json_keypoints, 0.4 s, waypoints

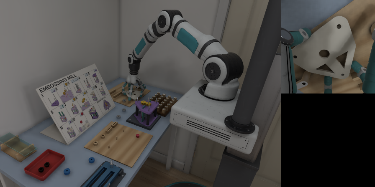R 643 -240 30, 0 0 -100, 100 9 0, 102, tips 0 -61 147, 110 -36 131, 34 47 147, -34 47 147, -110 -36 131. Base. Camera -65 792 686, 47 -75 -46, -83 -55 5
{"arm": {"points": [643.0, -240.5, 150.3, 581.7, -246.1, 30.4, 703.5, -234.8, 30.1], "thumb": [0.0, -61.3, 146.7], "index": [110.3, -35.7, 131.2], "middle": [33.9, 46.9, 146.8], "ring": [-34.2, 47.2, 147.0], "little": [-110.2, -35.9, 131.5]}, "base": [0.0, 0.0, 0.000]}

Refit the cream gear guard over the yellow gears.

{"arm": {"points": [640.8, -239.1, 181.4, 587.7, -243.9, 61.5, 693.3, -234.1, 61.2], "thumb": [0.0, -47.3, 144.7], "index": [100.6, -32.5, 138.2], "middle": [24.9, 35.7, 144.8], "ring": [-26.2, 36.2, 145.0], "little": [-100.5, -32.7, 139.5]}, "base": [0.4, 0.3, 0.000]}
